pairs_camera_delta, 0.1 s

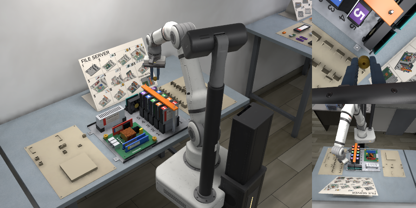R -5 -146 1955, 2 80 60, -99 -5 10, 20. Base. Camera 1208, -1 -80 -59

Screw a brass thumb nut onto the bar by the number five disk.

position x=-25 y=+5 z=-39 rotation rx=-0.3 ry=-7.5 rz=-5.0 grip=-20 | base forward=+0 left=+0 turn_left=+0.0
